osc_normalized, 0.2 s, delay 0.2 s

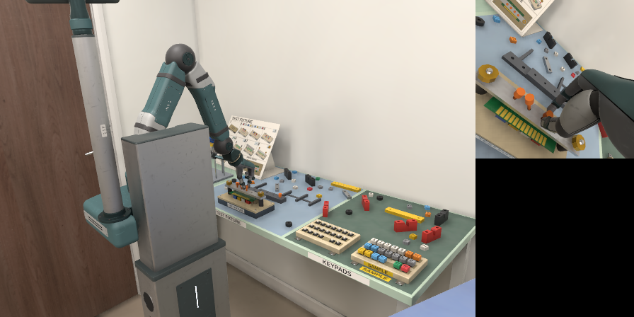R 62 -437 961, 0 -2 -100, -3 -100 2, 3, tips 16 33 124, 17 58 126, 6 45 63. Base. Camera -987 507 1518, 72 -62 -30, -66 -74 -6

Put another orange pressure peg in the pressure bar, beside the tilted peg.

[-0.004, -0.006, 0.059, 0.000, 0.000, 0.000, 0.65, -0.001, -0.020, 0.000, -0.006, 0.044, 0.000, 0.000, -0.006, 0.029, 0.000, 0.000, 0.000]
